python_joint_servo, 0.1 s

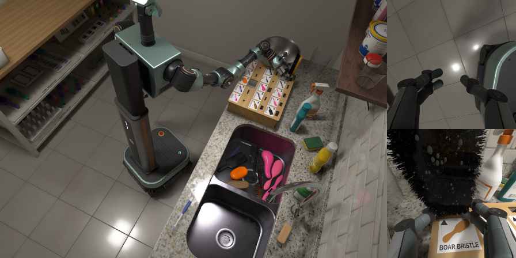R joints 55 4 51 -58 -81 152, 721 -477 1029, 25 -87 -43, -94 -32 10, 36, tips 0 -28 146, 12 27 146, -12 24 146. L joints -13 8 33 0 -16 90, 132 352 385, 7 13 -99, -2 -99 -13, 32, tips 0 25 145, 12 -24 147, -12 -23 146. Torso joints 687. Base. Camera -535 -915 2193, 39 38 -84, 74 -68 4
right.servo_j([0.954, 0.064, 0.885, -1.018, -1.409, 2.651])
right.gripper.move(0.036)
right.move_thumb(0.000, -0.028, 0.146)
right.move_index(0.012, 0.027, 0.146)
right.move_middle(-0.012, 0.024, 0.146)
left.servo_j([-0.222, 0.140, 0.584, 0.005, -0.287, 1.573])
left.gripper.move(0.032)
left.move_thumb(0.000, 0.025, 0.145)
left.move_index(0.012, -0.024, 0.147)
left.move_middle(-0.012, -0.023, 0.146)
torso.move(0.687)
base.move(0.000, 0.000, 0.000)

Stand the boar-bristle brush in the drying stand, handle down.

right.servo_j([0.954, 0.064, 0.888, -1.017, -1.409, 2.649])
right.gripper.move(0.041)
right.move_thumb(0.000, -0.030, 0.146)
right.move_index(0.012, 0.028, 0.147)
right.move_middle(-0.012, 0.028, 0.147)
left.servo_j([-0.222, 0.140, 0.584, 0.007, -0.286, 1.570])
left.move_middle(-0.012, -0.024, 0.146)
base.move(0.000, 0.000, 0.001)
